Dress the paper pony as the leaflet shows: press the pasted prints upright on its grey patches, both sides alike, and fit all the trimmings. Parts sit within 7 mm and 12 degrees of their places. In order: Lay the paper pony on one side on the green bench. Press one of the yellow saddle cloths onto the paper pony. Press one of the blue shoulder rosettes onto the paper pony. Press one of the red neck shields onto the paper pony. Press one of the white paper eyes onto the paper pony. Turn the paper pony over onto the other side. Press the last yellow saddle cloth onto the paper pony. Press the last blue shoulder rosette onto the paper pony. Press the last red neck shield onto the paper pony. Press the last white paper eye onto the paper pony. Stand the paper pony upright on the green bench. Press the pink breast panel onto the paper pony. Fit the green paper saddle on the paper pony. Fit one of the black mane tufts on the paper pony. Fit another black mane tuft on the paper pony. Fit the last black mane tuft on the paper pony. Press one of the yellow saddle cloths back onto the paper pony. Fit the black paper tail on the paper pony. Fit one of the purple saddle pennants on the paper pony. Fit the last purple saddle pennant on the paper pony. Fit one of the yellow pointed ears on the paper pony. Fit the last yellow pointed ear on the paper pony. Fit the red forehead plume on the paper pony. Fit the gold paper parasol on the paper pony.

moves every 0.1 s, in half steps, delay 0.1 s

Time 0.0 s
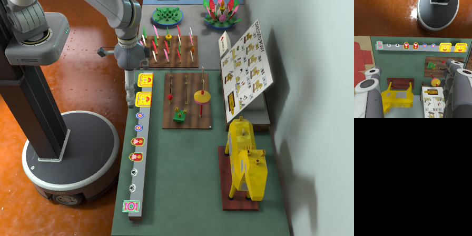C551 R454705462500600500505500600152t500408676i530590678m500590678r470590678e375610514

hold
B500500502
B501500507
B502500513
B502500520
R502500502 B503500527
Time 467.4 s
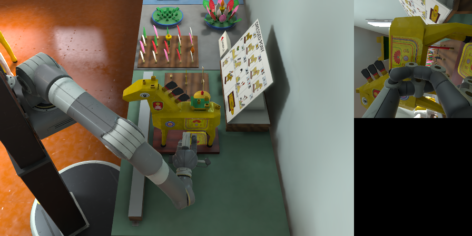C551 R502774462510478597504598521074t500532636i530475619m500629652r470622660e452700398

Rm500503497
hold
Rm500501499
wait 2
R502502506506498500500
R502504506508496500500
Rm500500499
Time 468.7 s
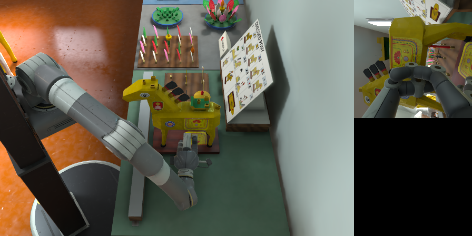C551 R502774462506477597502597523074t500532636i530475619m500629652r470622660e452702399

R499502512510498500500m500495505
Rm500493507
R501500512512496501500m500491508
Rm500490509
R499502514512498501500m500491508
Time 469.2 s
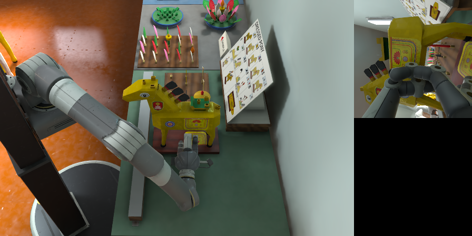C551 R503775461504477597501597523073t500532636i530475619m500628654r470622660e452704399

R499500514512498501500m500492507
R499500514514496501500m500494505
Rm500495504
R499500516m500494505
R499500516512500501500m500493506
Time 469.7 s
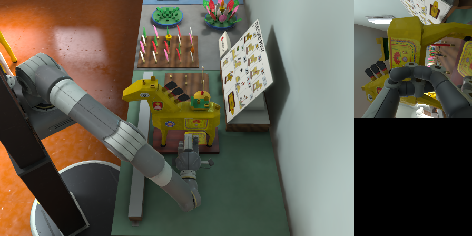C551 R503775461503476597500597524072t500532636i530475619m500627654r470622660e452705400

Rm500492508
Rm500493507
hold
Rm500491508
Rm500491508
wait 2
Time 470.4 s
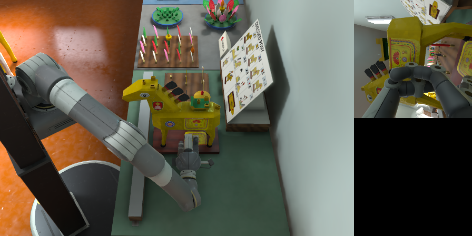C551 R503775461503477597500597523071t500532636i530475619m500626656r470622660e452705400

Rm500491508
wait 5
Rm500494505
Rm500492507
Rm500492507
hold
hold
Rm500492507
hold
hold
hold
hold
R497496514
R497494514
Rm500492507
R499494512
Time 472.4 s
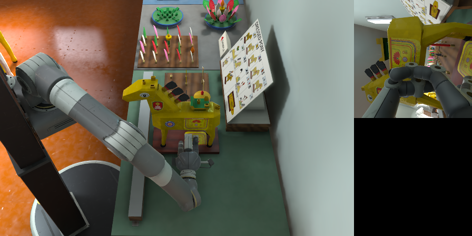C551 R503775461503476597500597524073t500532636i530475619m500628654r470622660e452705400

Rm500492508
R500494510
Rm500492508
hold
hold
R499498512m500493507
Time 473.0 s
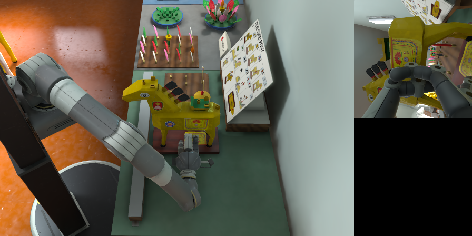C551 R503774461503475597500597525073t500532636i530475619m500629653r470622660e452705400

hold
hold
hold
hold
R499496512
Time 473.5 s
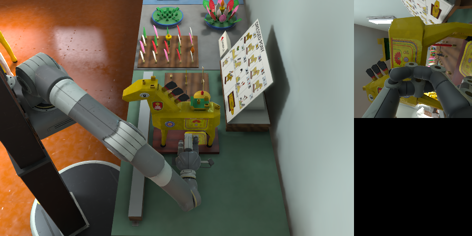C551 R503774461503475597500597525073t500532636i530475619m500628654r470622660e452705400

R499494512
R499492512
R500492510
R498492510
R497494512
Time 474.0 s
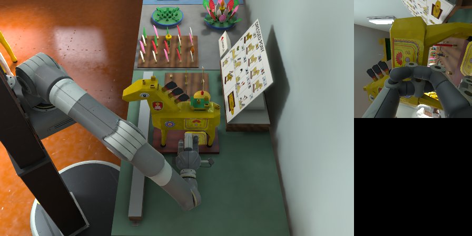C551 R503773461503475597500597525071t500532636i530475619m500626656r470622660e452704399

R500498508m500498501
Rm500499501
Rm500498501
hold
hold
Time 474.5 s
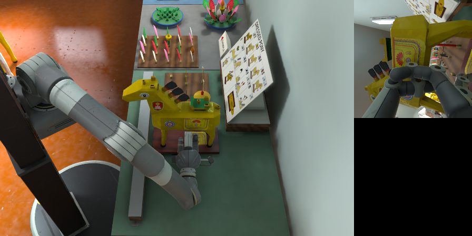C551 R503772462503472596500596528062t500532636i530475619m500617664r470622660e452706400

R509504478502496510500m500501500
R520510459501494522500
R526528459501492528500
R527542475501492528500r500505495
R524534495501494526500
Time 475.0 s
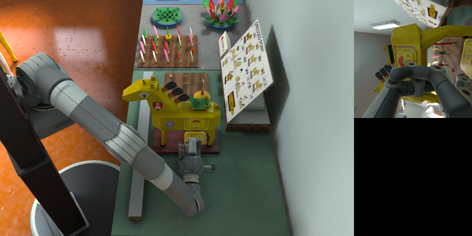C551 R506775456502471596486595529062t500532636i530475619m500617664r470622660e452712401

R517518513501496520500
R511506527502498510500
R505502532m500498501r500505495
R501502522m500497502
hold
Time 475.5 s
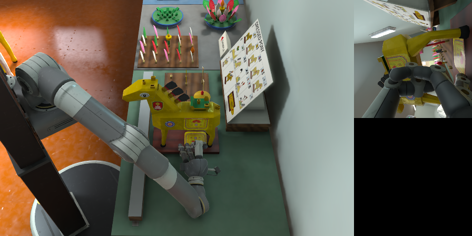C551 R511780458503472596471592527061t500532636i530475619m500616664r470622660e454718407

R499502518
hold
hold
R497502514
R495500512510502496500
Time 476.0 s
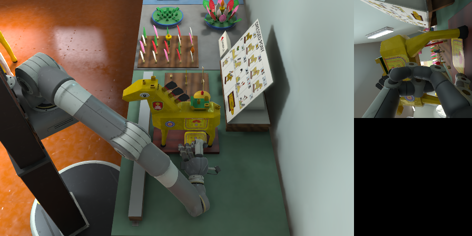C551 R511780458502475597470592524060t500532636i530475619m500615665r470622660e455716407

R496498508
R496498508510502496500
R496496508508504496500m500496503
R498494508m500495504r500505495
R498492508508502498500m500494504
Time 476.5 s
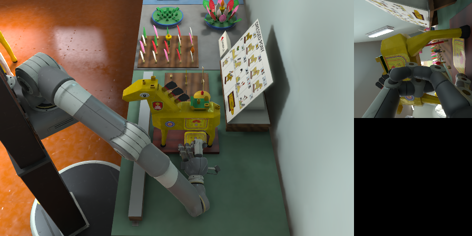C551 R510779458502475597472593525061t500532636i530475619m500616664r470622659e455715407

R498492508m500493505
R498490508506502498500r500505495
R498490508506502496500
R498492508r500505495
Rr500505495
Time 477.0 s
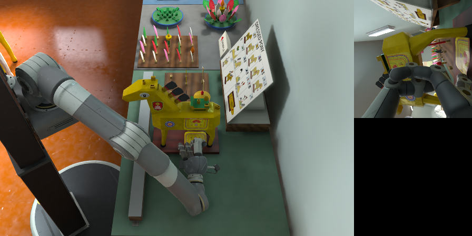C551 R510777458502474597474593525063t500532636i530475619m500618663r470623659e455713406

Rr500505495
Rr500505495
Rr500505495
hold
Rr500504496
R500498510508502498500
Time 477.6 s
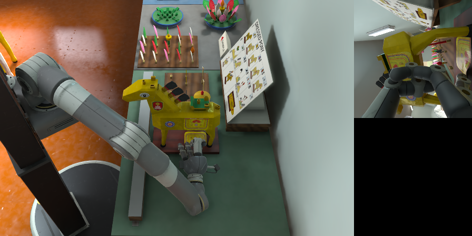C551 R509777458502474597474593526062t500532636i530475619m500617664r470625656e455713406

R499496512r500503497
R499494514510502498500m500492505
R501494514
R501496516512502499500r500502498
R501496518
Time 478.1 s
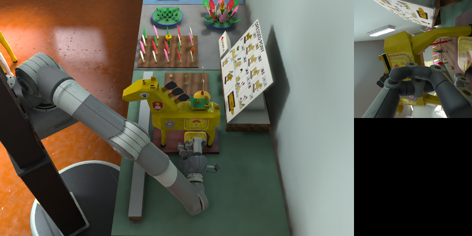C551 R510776459503473596474593527056t500532636i530475619m500611667r470626656e455713405

R500496510508502498500
R498494504
R498496504
R500498502502500500500
hold
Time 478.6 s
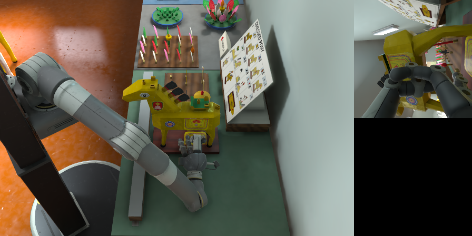C551 R509775462503468595475592532054t500532636i530475619m500609668r470626656e454714406

hold
R495494488494502494500
R489490475488502489500
R488486465485502487500
R487488467485502487500
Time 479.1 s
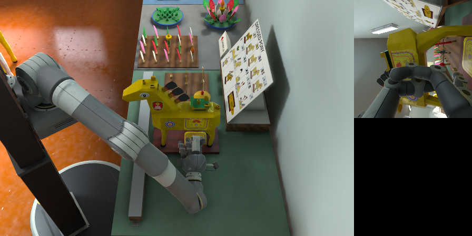C551 R508774458503473596480594527054t500532636i530475619m500609668r470626656e454711404

R487486467485502487500
R487486469485502487500
R489490475488502489500
R491494484492500494500
R496496492
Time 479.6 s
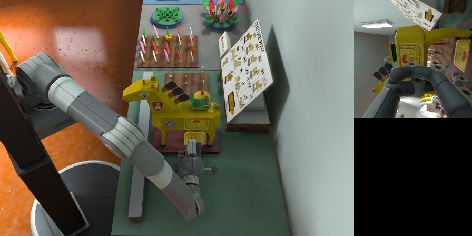C551 R505771450503485599491598516054t500532636i530475619m500609669r470626656e452699398

R498498498498500498500
R500500500
hold
Rt500494509i500502507m500490506r500498502
Rt500486516i500505510m500487507r500489509
Rt500483520i500505510m500486507r500487511
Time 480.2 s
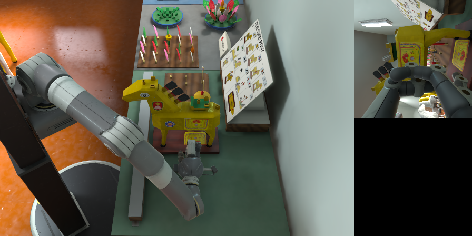C551 R505771450503486599492599514053t500531637i530475620m500607670r470626656e451697398

Rt500482518i500506510m500485507r500486510
Rt500480517i500507510m500484506r500486510
Rt500478515i500507510m500484506r500486509
Rt500477514i500508509m500485505r500485508
Rt500476512i500508509m500487503r500485508
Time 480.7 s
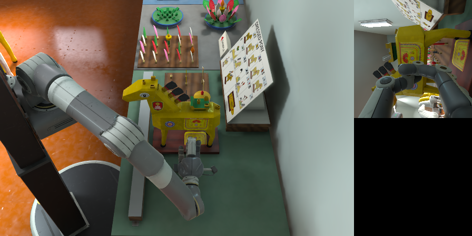C551 R505771450503486599492599514055t500505664i530484637m500583681r470606672e451697398

Rt500481508i500509509r500485507
Ri500509509m500494501r500484506
Ri500510508m500494500r500484506
Ri500508507r500484505
Ri500506506m500495500r500484504
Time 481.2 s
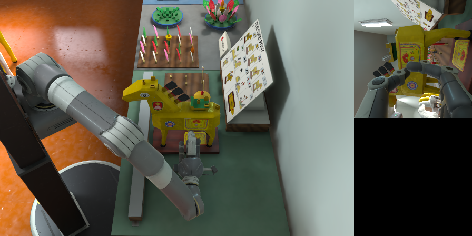C551 R505771450503486599492599514065t500481675i530497651m500569684r470582683e451697398

Ri500504505m500495500r500483504
Ri500503505m500495500r500483503
Ri500503504m500495499r500483502
R498500502i500503504m500496499r500483501
Ri500503504m500496499r500483500
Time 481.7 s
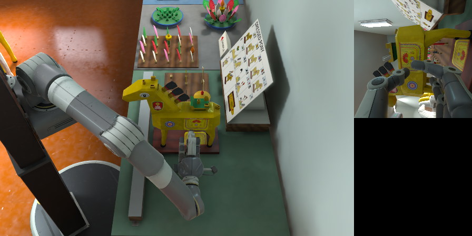C551 R505771450503486599492599514057t500480675i530504659m500561684r470557688e451697398

Ri500503504m500495499r500483500
Ri500503504m500495499r500483499
Ri500503504m500495499r500484498
R500504498496500496500i500503504m500495499r500484497
R500510496493500488500i500503504m500495499r500484497
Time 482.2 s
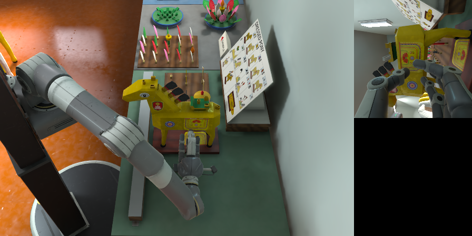C551 R504771450503486599492599514050t500480675i530509665m500553682r470531688e451697398

R500516494487500481500i500503504m500495498r500484496
R498520494485500477500i500504504m500495498r500484495
R498520492483500475500i500504504m500496498r500485495
R498522492483500475500i500504503m500496498r500485494
R498520492483500473500i500504503r500486493
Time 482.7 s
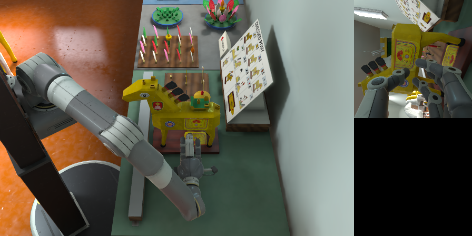C551 R504775448501497600510599503042t500480676i530514672m500546679r470507681e451696397

R498520492483500473500i500504503r500489494
R498520492483500475500i500504503r500492495
R498522492483500475500i500504503r500494495
R498522492481500475500i500503503
R498520492481500475500r500496496
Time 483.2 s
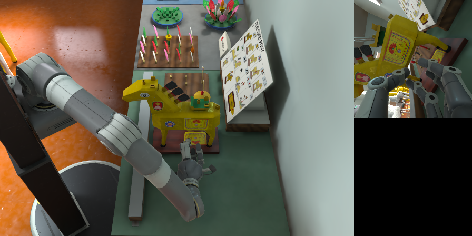C551 R504782446502512599534593488040t500480676i530520676m500543678r470490673e450692396

R498520494483500475500i500501501r500496496
R498522492483500475500r500496496
R496520492483500475500r500497496
R496520492483500475500r500497496
R498522494483500475500r500498496
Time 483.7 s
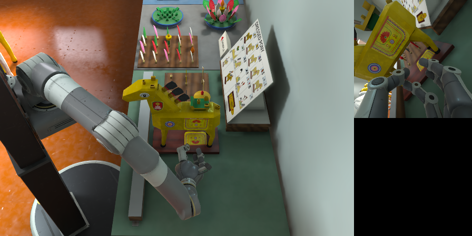C551 R504788444507526596556579474040t500480676i530522678m500543678r470485667e448686394

R498520494483500473500r500498496
R496516494483500473500r500498496
R496512498483500475500r500498496
R496508502485498475500r500498496
R496504504485496475500r500498495
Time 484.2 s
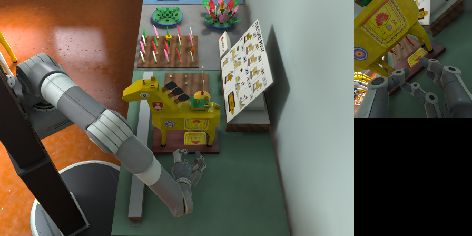C551 R503793442515538591573558464040t500480676i530522678m500543678r470481660e445681391

R494502506485494473500r500498495
R496498508485494473500r500498495
R494498508485494475500r500498495
R496498508485494475500r500498495
R496500506485494473500r500498495
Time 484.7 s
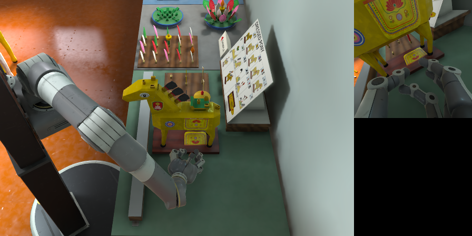C551 R502794444521545587586533462040t500480676i530522678m500543678r470478652e441675388

R496500506485494473500r500498495
R494498508485494475500r500498495
R494498508485494475500r500499495
R494500508485494473500r500499495
R496500508487494473500r500499495
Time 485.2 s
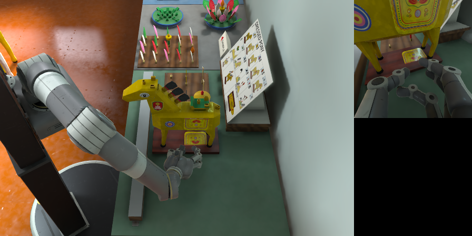C551 R501794446528551581593505465040t500480676i530522678m500543678r470475644e435672384

R494500508487494475500r500499495
R496500508487496477500r500499495
R496500506489496481500r500500495
R496500504493496486500r500500495
R498498502494498490500r500500495
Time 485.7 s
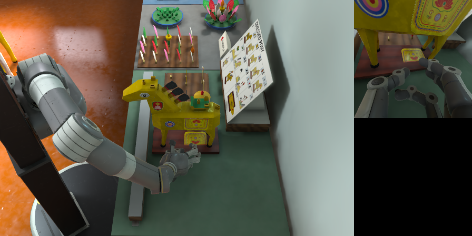C551 R499794447536553577593480470040t500480676i530522678m500543678r470474636e427672378

Rr500500495
Rr500500495
Rr500500495
Rr500500495
R500504508500502500500r500500495
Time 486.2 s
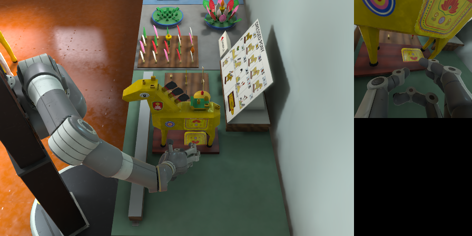C551 R499794448538554576593475472040t500480676i530522678m500543678r470474628e425673377

R501510524500506500500r500501495
R500514534500506502500r500501495
R498514538500506502500r500501495e496520494
R500512538498508500500e492524492
R498514536498508500500r500500499
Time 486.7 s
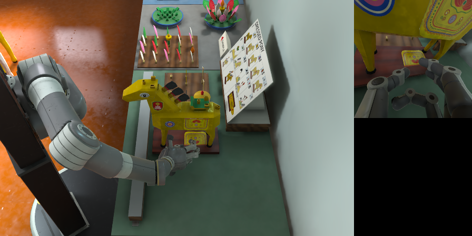C551 R499797455541554574591475467040t500480676i530522678m500543678r470475620e425677376

R498514536498506500500
R498514536498506500500
R502514534500506500500
R503516530
R503512522
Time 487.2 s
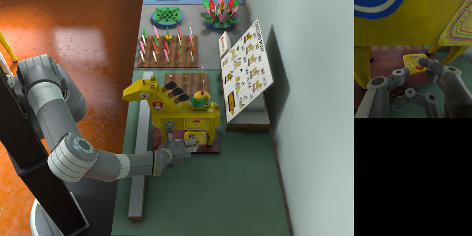C551 R500801465545555571589475463040t500480676i530522678m500543678r470475619e422687373

hold
hold
hold
hold
R502504500
R504508500
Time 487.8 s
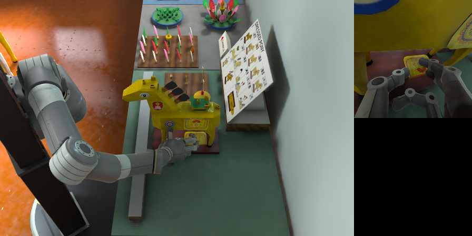C551 R500802467545555571589475463040t500480676i530522678m500543678r470475619e422690373

R504506500
hold
Rt500498501
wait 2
R502502500t500498501
R504502500
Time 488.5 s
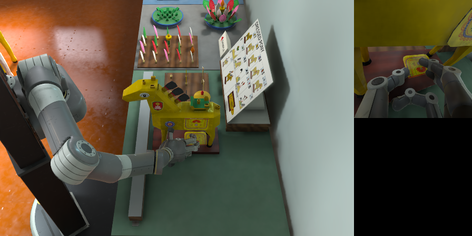C551 R501803467545555571589475463040t500479676i530522678m500543678r470475619e422691373

Rt500498501
R506502502
Rt500499501
Rt500500501
Rt500501500
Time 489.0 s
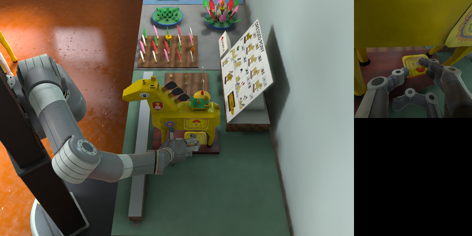C551 R501803467545555571589476463041t500479677i530522678m500543678r470475619e423690374

hold
Rt500502499
Rt500502499
Rt500502498
R504502498
R506502498t500500499
R504500500t500499500
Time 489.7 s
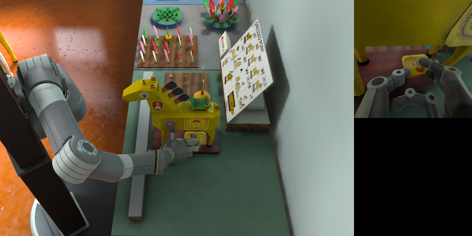C551 R502803467545555571589475463039t500480675i530522678m500543678r470475619e423691374

Rt500498501
Rt500498502
Rt500499503
Rt500499503
Rt500500503
Rt500500501
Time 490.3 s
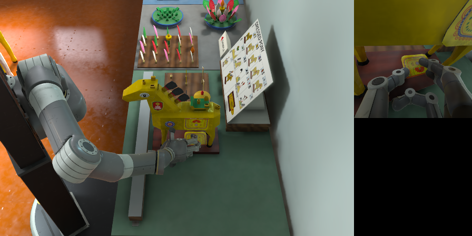C551 R502803466545555571589475463040t500479677i530522678m500543678r470475619e424690374

R506504504t500499500
R508504506t500499498
Rt500498497
Rt500499496
hold
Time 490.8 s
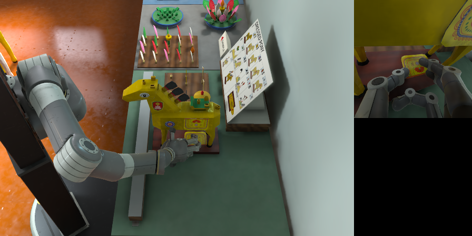C551 R502803466544555571590476463041t500478676i530522678m500543678r470475619e424690374

Rt500502498
Rt500504501
Rt500506503
Rt500508503
R506498502t500508503
